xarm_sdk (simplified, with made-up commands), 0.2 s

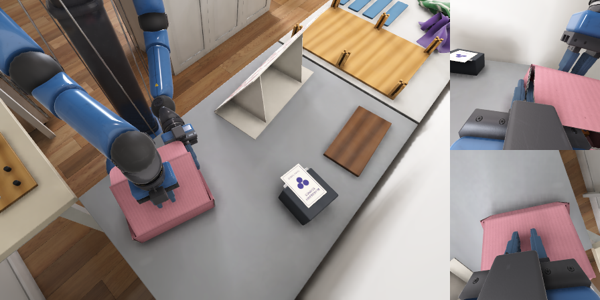R 633 68 143, 10 0 -99, 4 -100 1, 24. L 566 168 120, 99 9 -7, 9 -99 5, 6. Base. Camera 857 141 748, -43 18 -89, 40 92 0
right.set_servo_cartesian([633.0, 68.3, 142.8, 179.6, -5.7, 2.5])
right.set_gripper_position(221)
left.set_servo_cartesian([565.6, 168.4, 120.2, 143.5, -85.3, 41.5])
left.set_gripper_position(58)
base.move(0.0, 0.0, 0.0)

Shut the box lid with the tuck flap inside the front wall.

right.set_servo_cartesian([633.2, 67.3, 127.5, 179.8, -6.2, 2.5])
left.set_servo_cartesian([566.7, 169.8, 117.1, 144.5, -84.5, 40.9])
left.set_gripper_position(0)
base.move(0.0, -0.1, 0.0)
